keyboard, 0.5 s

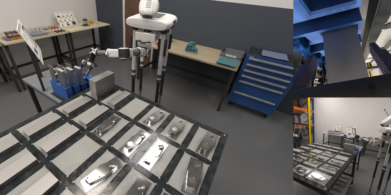R -543 718 1334, -39 71 -59, 83 0 -56, 96. Base. Camera 820, 4 58 81, 100 -6 0

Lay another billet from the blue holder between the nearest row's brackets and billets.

> a14 f25 s21
